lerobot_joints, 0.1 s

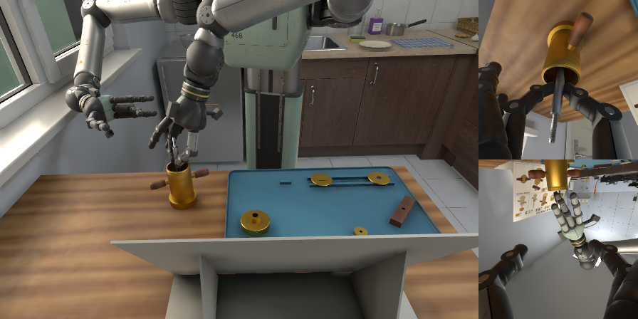R joints 78 85 -118 108 23 49 -20, 480 -253 170, 34 94 0, -94 34 0, 80, tips 0 -50 145, 23 102 129, 0 48 147, -23 102 129. L joints 110 13 -111 105 -54 -4 63, 545 -59 129, 31 -27 -91, 50 86 -8, 4, tips 0 13 144, 23 -78 145, 0 -9 146, -23 -78 145. Torso joints 741. Base. Camera 1038 292 505, -78 -31 -55, -35 94 -3
{"right_j1.pos": 77.8, "right_j2.pos": 85.0, "right_j3.pos": -118.2, "right_j4.pos": 108.3, "right_j5.pos": 23.1, "right_j6.pos": 49.4, "right_j7.pos": -20.4, "right_grip.pos": 63, "right_thumb_x.pos": 0.0, "right_thumb_y.pos": -50.0, "right_thumb_z.pos": 144.6, "right_index_x.pos": 23.0, "right_index_y.pos": 102.4, "right_index_z.pos": 129.1, "right_middle_x.pos": 0.0, "right_middle_y.pos": 47.7, "right_middle_z.pos": 146.6, "right_ring_x.pos": -23.0, "right_ring_y.pos": 102.4, "right_ring_z.pos": 129.1, "left_j1.pos": 110.2, "left_j2.pos": 13.5, "left_j3.pos": -111.3, "left_j4.pos": 105.0, "left_j5.pos": -53.7, "left_j6.pos": -3.9, "left_j7.pos": 62.6, "left_grip.pos": 3, "left_thumb_x.pos": 0.0, "left_thumb_y.pos": 13.1, "left_thumb_z.pos": 143.9, "left_index_x.pos": 23.0, "left_index_y.pos": -77.9, "left_index_z.pos": 145.4, "left_middle_x.pos": 0.0, "left_middle_y.pos": -8.8, "left_middle_z.pos": 146.4, "left_ring_x.pos": -23.0, "left_ring_y.pos": -77.5, "left_ring_z.pos": 145.5, "t1.pos": 741.1, "forward.pos": 0.0, "left.pos": 0.0, "turn_left.pos": 0.0}

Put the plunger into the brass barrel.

{"right_j1.pos": 77.8, "right_j2.pos": 84.9, "right_j3.pos": -118.2, "right_j4.pos": 108.3, "right_j5.pos": 23.1, "right_j6.pos": 49.5, "right_j7.pos": -20.4, "right_grip.pos": 63, "right_thumb_x.pos": 0.0, "right_thumb_y.pos": -49.9, "right_thumb_z.pos": 144.6, "right_index_x.pos": 23.0, "right_index_y.pos": 102.5, "right_index_z.pos": 129.0, "right_middle_x.pos": 0.0, "right_middle_y.pos": 48.3, "right_middle_z.pos": 146.5, "right_ring_x.pos": -23.0, "right_ring_y.pos": 102.5, "right_ring_z.pos": 129.0, "left_j1.pos": 110.1, "left_j2.pos": 13.4, "left_j3.pos": -111.4, "left_j4.pos": 105.0, "left_j5.pos": -53.7, "left_j6.pos": -4.0, "left_j7.pos": 62.5, "left_grip.pos": 4, "left_thumb_x.pos": 0.0, "left_thumb_y.pos": 14.1, "left_thumb_z.pos": 143.9, "left_index_x.pos": 23.0, "left_index_y.pos": -77.8, "left_index_z.pos": 145.5, "left_middle_x.pos": 0.0, "left_middle_y.pos": -10.2, "left_middle_z.pos": 146.6, "left_ring_x.pos": -23.0, "left_ring_y.pos": -78.2, "left_ring_z.pos": 145.0, "t1.pos": 741.0, "forward.pos": 0.0, "left.pos": -0.1, "turn_left.pos": 0.0}
